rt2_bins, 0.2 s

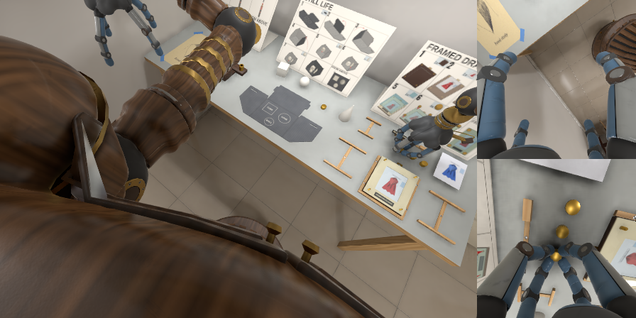R 752 -406 19, 0 0 -100, -71 71 0, 19, tips 0 -19 178, 18 1 178, -1 19 178, -20 -1 179. L 501 639 317, 0 0 -100, 0 -100 0, 195, tips 0 110 179, 110 0 179, 0 -110 179, -110 0 179. Base. Camera 93 27 739, 38 20 -90, 45 -89 0

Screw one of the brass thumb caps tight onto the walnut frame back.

0 128 128 128 128 128 128 250 128 128 128 129 128 128 128 128 128 128 128 128 128 128 128 128 128 128 0 128 128 128 128 128 128 128 128 128 128 128 128 128 128 128
